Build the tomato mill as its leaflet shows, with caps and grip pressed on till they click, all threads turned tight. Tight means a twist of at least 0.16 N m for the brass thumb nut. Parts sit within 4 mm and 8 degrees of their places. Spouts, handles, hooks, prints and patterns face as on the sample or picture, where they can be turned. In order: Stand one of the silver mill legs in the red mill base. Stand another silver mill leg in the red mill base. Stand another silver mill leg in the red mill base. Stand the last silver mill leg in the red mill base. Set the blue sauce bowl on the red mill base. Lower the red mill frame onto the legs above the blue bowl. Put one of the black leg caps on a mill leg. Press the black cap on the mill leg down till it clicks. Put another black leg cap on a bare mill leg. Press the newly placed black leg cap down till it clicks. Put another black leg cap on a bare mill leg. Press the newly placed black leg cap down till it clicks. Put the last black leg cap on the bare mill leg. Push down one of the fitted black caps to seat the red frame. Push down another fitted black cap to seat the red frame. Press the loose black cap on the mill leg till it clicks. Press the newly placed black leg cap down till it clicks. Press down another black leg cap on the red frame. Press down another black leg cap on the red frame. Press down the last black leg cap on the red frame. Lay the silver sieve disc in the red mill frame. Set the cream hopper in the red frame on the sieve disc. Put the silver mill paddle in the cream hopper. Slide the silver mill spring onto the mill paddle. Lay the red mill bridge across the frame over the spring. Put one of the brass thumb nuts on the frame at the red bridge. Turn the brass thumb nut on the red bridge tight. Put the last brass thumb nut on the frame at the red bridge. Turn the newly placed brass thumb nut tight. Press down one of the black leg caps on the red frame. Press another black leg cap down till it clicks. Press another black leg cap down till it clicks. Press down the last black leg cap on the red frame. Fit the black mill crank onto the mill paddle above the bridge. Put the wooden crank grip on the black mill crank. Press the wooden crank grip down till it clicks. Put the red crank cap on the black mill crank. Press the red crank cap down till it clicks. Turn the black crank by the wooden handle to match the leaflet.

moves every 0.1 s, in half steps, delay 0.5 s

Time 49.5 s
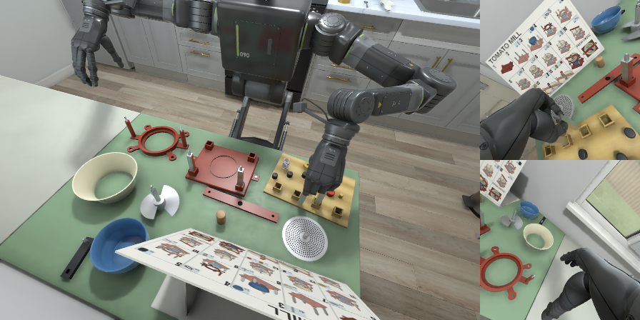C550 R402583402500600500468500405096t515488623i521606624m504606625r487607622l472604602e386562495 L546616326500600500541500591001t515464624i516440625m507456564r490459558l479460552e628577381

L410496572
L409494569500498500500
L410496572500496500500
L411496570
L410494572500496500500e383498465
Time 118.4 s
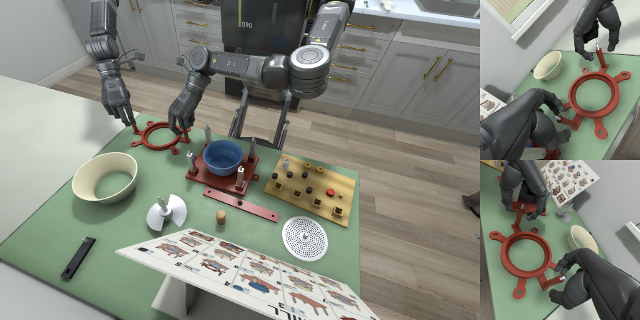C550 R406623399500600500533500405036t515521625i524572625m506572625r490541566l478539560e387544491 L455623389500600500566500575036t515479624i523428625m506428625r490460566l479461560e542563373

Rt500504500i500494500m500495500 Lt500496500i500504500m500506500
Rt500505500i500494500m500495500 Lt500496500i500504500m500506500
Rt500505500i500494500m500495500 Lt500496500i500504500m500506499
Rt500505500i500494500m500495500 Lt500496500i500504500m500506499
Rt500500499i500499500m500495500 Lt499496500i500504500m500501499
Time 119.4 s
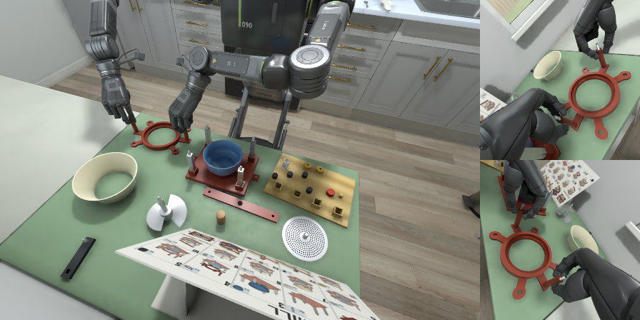C550 R406623399500600500533500405009t515534625i524557626m506558626r490541566l478539560e387544491 L455623389500600500566500575010t516467625i524440625m506443626r490460566l479461560e543563373

Rt502515495 Lr500500497
Rr500500497 Lt501484495i498508497m499508496r500500497l501499497
Rr500500497l500500498 Lr500500497
Ll500500498
Rr500501497l500500498 L502498501r500500497l500500498
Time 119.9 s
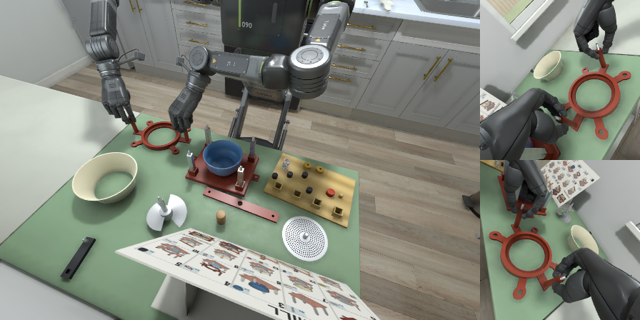C550 R406624399500600500533500405006t515536624i524556625m505557625r490541563l479539557e387544491 L455623389500600500566500575008t515466624i524442625m506444625r490460566l479461559e542563373

R504494500 L502496501
R504482500 L502484501
R504466500r499501499l500501499 L502468501t502483494m500508496r500499498l500499498
R504448500 L503446499t502482493i499509497m500509496r500499498
R507434500500502500500t502516494m500493497r499501499 L505434499t502479492i499510496m500510495l500499498
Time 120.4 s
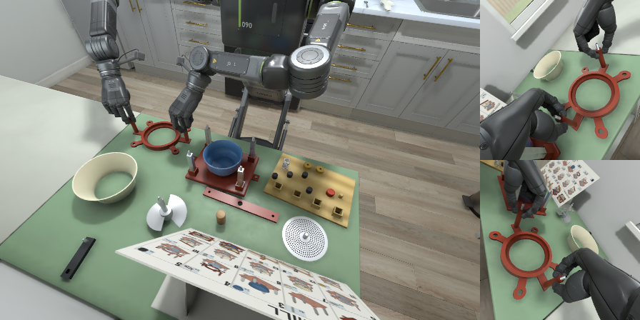C550 R406623399500600500533500405006t515536624i524556625m506557625r490540559l479540553e387544491 L455623389500600500566500575006t515464624i523442625m506445625r490460561l479460555e543563373

R512420496t502518493i498491496m500492496r500501499l500501499 L510420495500502500500t502478491i498511496r500499498
R517414494500502500500t503520492i498490496m500491496 L513414489m499511494l500499499e513448487
R524408491500504500500t503521492i498489496m500490495r500501499 L518408485500504500500r499499499
R529406487 L524404479500504500500r499498499
R542410481500506500500 L537410473500506500500
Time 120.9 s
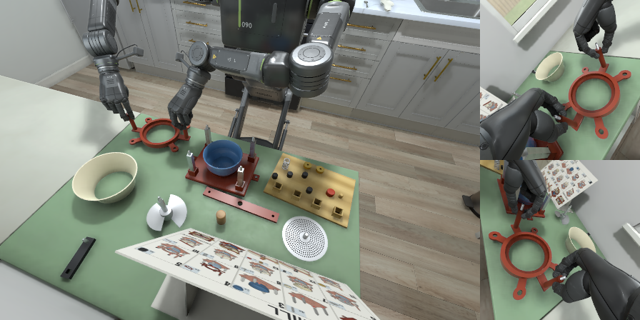C550 R406619399500600500533500405006t515536624i524556625m506557625r490542557l479541552e387543493 L455619389500600500566500575006t515464624i523442625m506445625r490459558l479459552e543561372

R556424473 L548422466500506500500
R573444464500506500500 L565444458500506500500e575468480
R583464459 L578464451e589480481
R590484456501504498500e497466424 L585482448500504500500e598492484
R591494454500504500500e503464418 L585492448500506500500e601500491
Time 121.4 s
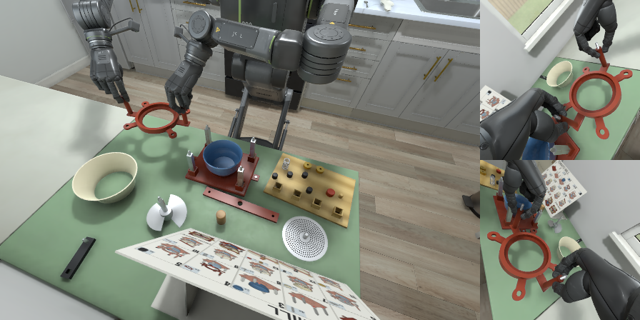C550 R409599397500600500530500405005t515536624i525555625m507558625r490543556l478542551e387541495 L458599386500600500567500574005t515464624i524442625m507445625r490458556l478458551e547550369

R591496454498504499500e508464414 L586496447500506500500e602502498
R592498455498504499500 L585498448e603504504
R591498457498504499500 L586498449500504500500e602504510
R592498455500504500500 L586498449500506500500e600504516
R592498455500504500500 L586498449e597504521
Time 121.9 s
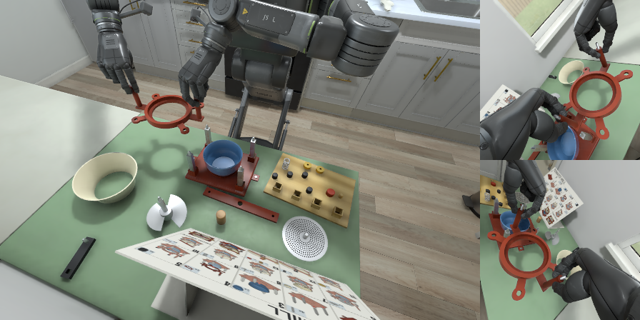C550 R425588389500600500526500403005t515536624i525555625m507558625r490543556l478542551e386536483 L474588376500600500570500571005t515464624i524442625m507445625r490457556l478458551e565544364

R591498454500504500500 L585498448502504501500e594502526
R589500458498504499500 L583500452502504501500
R582502461498504499500 L576502455500506500500
R560512471 L554512469
R534518483 L529518483
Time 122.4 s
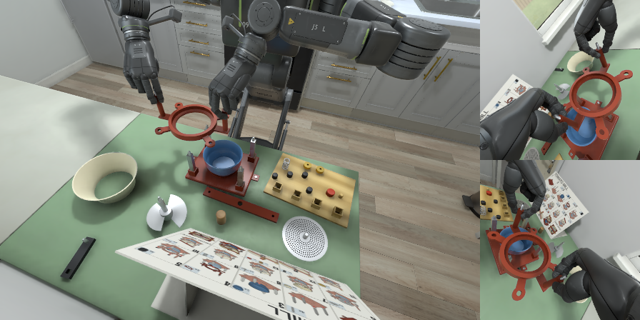C550 R446588378500600500522500403005t515536624i525555625m507558625r490543556l478542551e390528461 L494588363501600500573500568005t515464624i524442625m507445625r490457556l478458551e590545365

R513516494t504522491 L509516496
hold
hold
hold
hold
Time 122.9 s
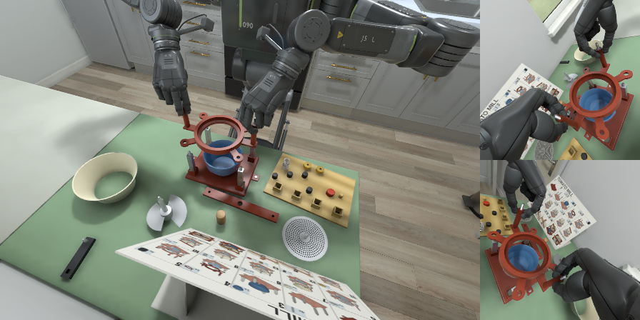C550 R465589368500600500519500402005t515536624i525555625m507557625r490543556l478542551e399525441 L512589351500600500575500566005t515464624i524442625m507445625r490457556l478458551e609546372

R502502504497500501500 L498502503496502502500
R501508505495502501500 L497508505493502503500
R501514505492502502500 L497512505493502503500
R500514504 L497514505495502501500
R501514503 L497514505t502479492i498510496m499512493
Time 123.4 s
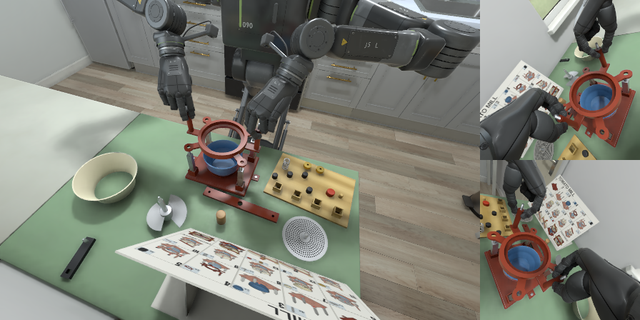C550 R466591367500600500519500402005t515536624i525555625m507558625r490543556l478542551e400526439 L514591350501600500575499566005t515464624i524442625m507445625r490457556l478458551e611547373

R501512503 L498512503
R502508501 L498506503
hold
hold
hold
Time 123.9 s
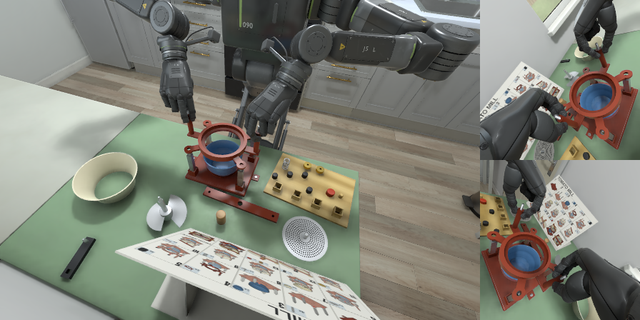C550 R466594367499600496518496402005t515536624i525555625m507558625r490543556l478542551e400528439 L514594350499600496576503565005t515464624i524442625m507445625r490457556l478458551e612549373

R501502503 L498502503
R502506501 L498506503
R502508501 L498508503
R502506501 L496506502
R501504503 L495504504i498509497
L497500505
hold
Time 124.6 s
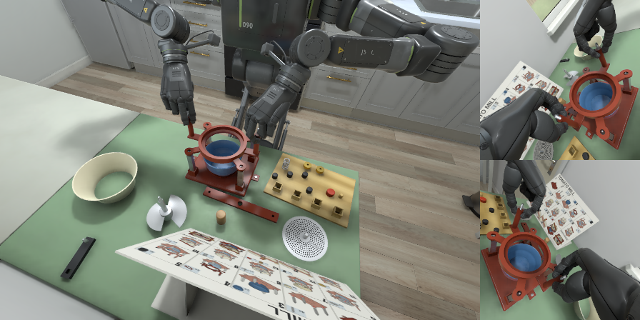C550 R466596367499600496518496402005t515536624i525555625m507558625r490543556l478542551e399530439 L514596350499600496576503565005t515464624i524442625m507445625r490457556l478458551e612550373

hold
hold
Rt502511496i498495498m499494497 Lt501489497i499505499m499506497
Rt500501500i500499500m500499500 Lt500499500i500501500m500501500
Rt500499500i500501500m500501500 Lt500501500i500499500m500499500
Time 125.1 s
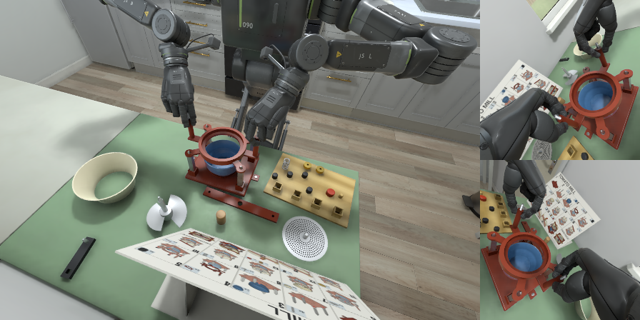C550 R466598367499600496518496402005t515536624i525555625m507558625r490543556l478542551e399531438 L514598350500600496576503565006t515464624i524442625m507445625r490457556l478458551e612551373

Rt500499500i500502500m501502500 Lt500501500i500498500m500498500
Rt501499500i500503500m500503500 Lt500501499i500497499m500497499
Rt501498500i500503500m500503500 Lt500502500i500497500m500497500
Rt501492500i500510500m500509500r500499504l500499503 Lt500507499i500492500m500488500r500502504l501502502
Rt500488500i500513500m500511500 Lt500512499i500489500m500485500r500501504l501502503
Rt500491500i499511500m500508500r500498507l501498506 Lt500509500i500491500m499488500r500502507l501502506
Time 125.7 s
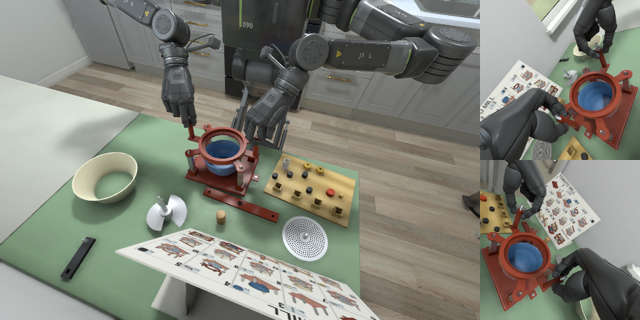C550 R466598367499600496518496402008t515534624i525556625m506559625r490543556l478542551e399531438 L513598351499600496576503565009t515467625i524441625m507444625r490457556l478458551e612551373

Rl500499504 Lt500505500m499495500
Rt500499500i499502500r500500503l500500503 Lr500500504
Rr500500502l500500502 Lr500500502l500500502
Rr500500502 Lr500500502l500500502
hold
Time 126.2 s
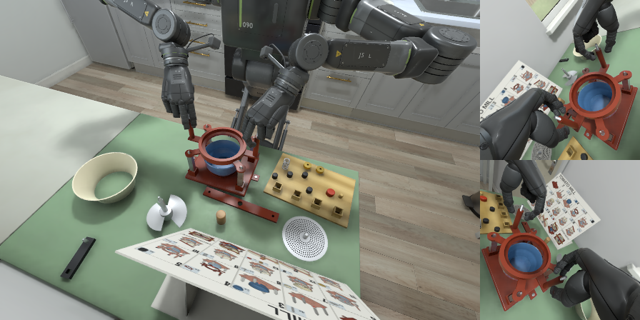C550 R466598367499600496518496402028t515525624i525567625m507569625r490542559l478541553e399531438 L513598351499600496576503565029t515476624i524432625m507431625r490458559l479460553e612551373

R500492500r500500502l501500501 L500492500r500500502
R500480500r500499501e502482501 L499482502t500499500r500501501l500500501
R501464503 L499466502
R501452503l500499501 L501452503
R501448503 L501448503e501470498
R499456502 L501454503
R501470503 L501470503
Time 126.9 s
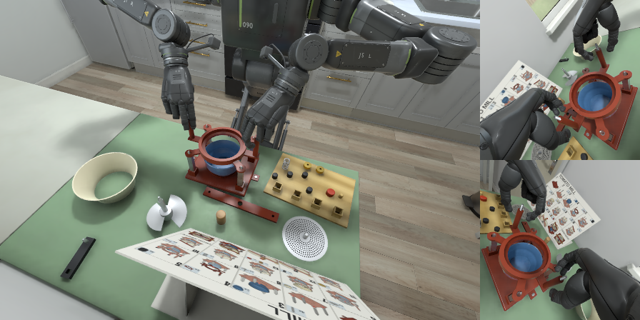C550 R466598367499600496518496402034t515522624i524571625m507571625r490541565l478540558e399531438 L513597351499600496576503565035t515478624i524429625m506428625r490459565l478461559e612551373

hold
R502494501
hold
hold
hold
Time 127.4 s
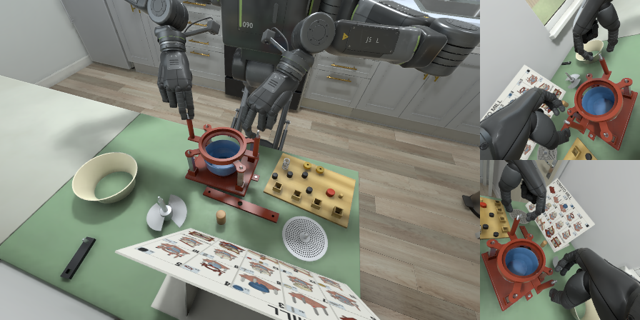C550 R466588367499600496518496402034t515522624i524571625m507571625r490540566l478539560e400525440 L513588351499600496576504565034t515477624i524429625m506428625r490460566l478461560e611546373

hold
R498498503 L499496502
R496498502
hold
L498498503
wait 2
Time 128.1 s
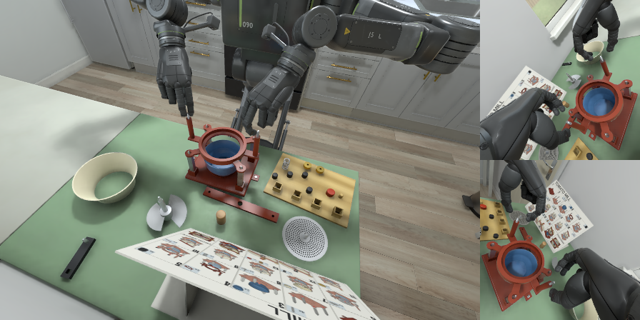C550 R466586367499600496518496402034t515522624i524571625m507571625r490540566l478539560e400524440 L513586351499600496576503565034t515477624i524429625m506428625r490460566l478461560e611545373

R491490507500504500500 L511490502t500498500i500502500m500502500
R480482514500508500500 L524482503i499501500m500501500
R452478529500514500500 L550472502t501490498i499505499m500504499r500499498l501500498
R428484543500518500500e463502573 L571474506502498501500t500499500i499500500m500501500r500499500l501500500
R405492553500522500500e459510592 L587494506t501492498i500504499m500504499r500500499l501500499
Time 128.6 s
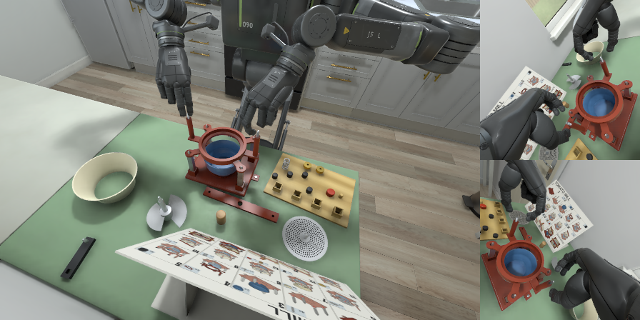C550 R466586367499600496518496402034t515522624i524571625m507571625r490540566l478539560e400524441 L513586351499600496576503565034t515477624i524429625m506428625r490460566l478461560e611545373

R398496558503522499500e461518600 L590522505503500499500t499503501i501500501m500500501r500500501l500500501
R397498559503522499500e464526607 L575558503504500498500t500497500i500502500m500502500
R393500557503524499500e473526607 L555584502t499505502i500499501m500499501r500500501
R393500557503524499500 L534602502503500499500t500503501
R396500556503524499500 L525604501503500499500e516528519
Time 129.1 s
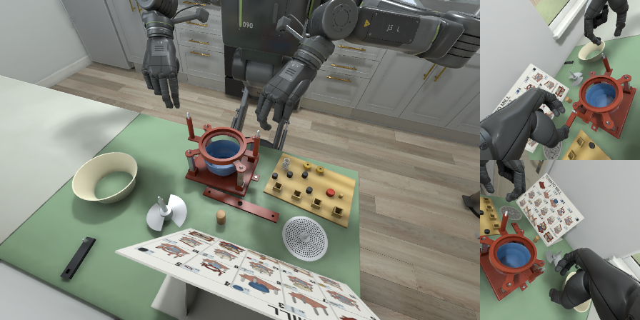C550 R456583373499600496508496400034t515522624i524571625m507571625r490540566l478539560e395524449 L523582351499600496576504565025t515472623i523432625m506431625r490459565l479461559e618543377

R396496556503522499500 L523602500
R395498558503522499500 L522604502
R400500554503522499500 L521600503503500499500
R409498550503522499500 L518588501
R428498538502516501500 L512568500
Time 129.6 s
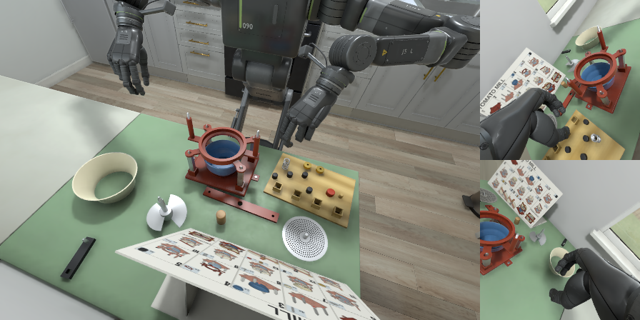C550 R430583387500600498489498401034t515522624i524571625m507571625r490540566l478539560e388530474 L537599352499600499576501565027t515474625i523432626m506432625r490460566l479461559e632549388

R452498525502510501500 L505546499
R477500512 L503522499
L501508498
R500498500
hold
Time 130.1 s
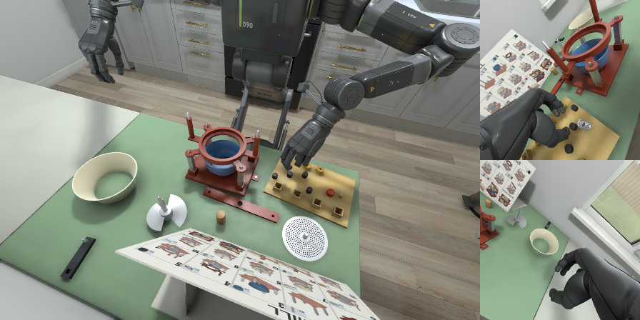C550 R406583400501600500471500404034t515522624i524571625m507571625r490540566l478539560e388540497 L542623352500600500576500565028t515475625i523432626m506432625r490460566l479461559e634555391

hold
hold
hold
R501498498 L501498498
hold
hold
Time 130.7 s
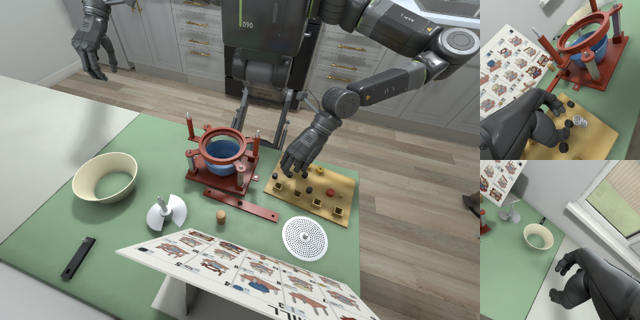C550 R402583402500600500468500405034t515522624i524571625m507571625r490540566l478539560e389542501 L543627352500600500576500565028t515475625i523432626m506432625r490460566l479461559e633558391

hold
L502512497500498500500
L502524497
L502532497
L501530498
L500520500
hold
L502500501
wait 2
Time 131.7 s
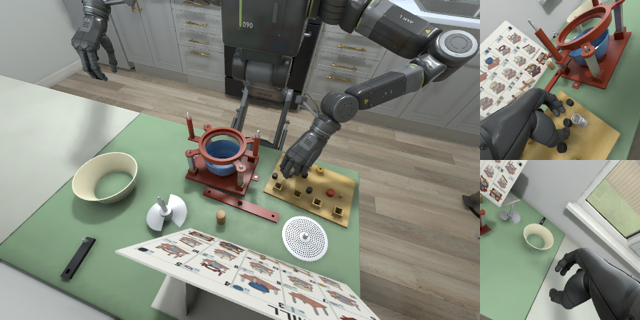C550 R402583402500600500468500405034t515522624i524571625m507571625r490540566l478539560e388542501 L543631351500600500575500566028t515475625i523432626m506432625r490460566l479461559e633559391

L500500500
hold
hold
L500500500
hold
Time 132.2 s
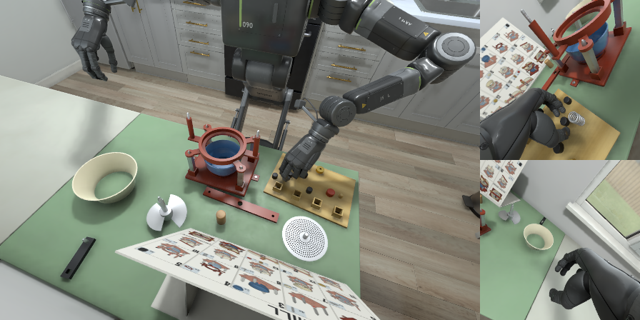C550 R402583402500600500468500405034t515522624i524571625m507571625r490540566l478539560e388542501 L543634351500600500575500566028t515475625i523432626m506432625r490460566l479461559e632560391

hold
Lt500494500i500506500m500505500
hold
Lt500494500i500506500m500505500
Lt500495500i500506500m500505500
Lt500495500i500506500m500505500
Lt500495500i500506500m500505500
Lt500499499i500502499m500501499
Lt501492497i499504498m500503498r500500499l500500499
Lt501485495i499507497m500506497r500500497l500500497
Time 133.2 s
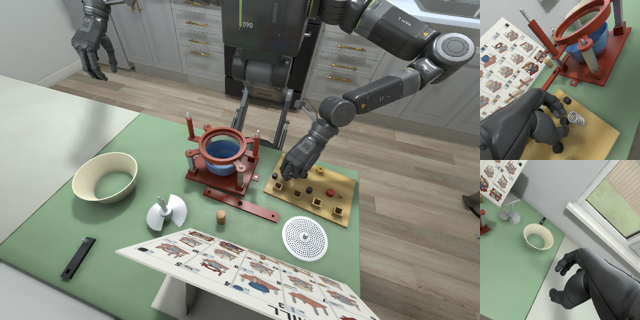C550 R402583402500600500468500405034t515522624i524571625m507571625r490540566l478539560e388542501 L543634351500600500575500566017t515469625i523437626m506436625r490460566l479461559e632560391

Lt502481494i498509497m499508497l501500497
Lr500500497
Lr500500497l501499498
R501500498 Ll501499498
Lr500500497l500500498
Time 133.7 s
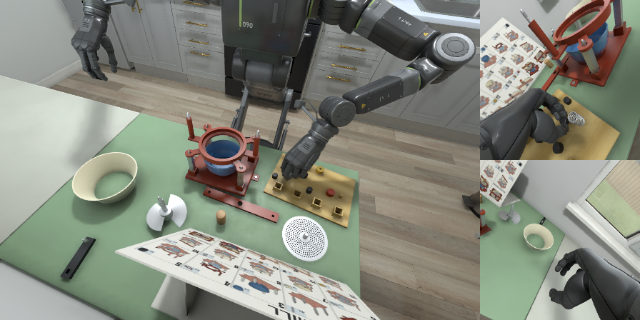C550 R402583402500600500468500405034t515522624i524571625m507571625r490540566l478539560e388542501 L543634351500600500575500566012t515467625i524442626m506440625r490460566l479461559e632560391

R501500498500502500500 Lr500500497l500500498
hold
Lr500499497l500499498
L501498498
L500486500
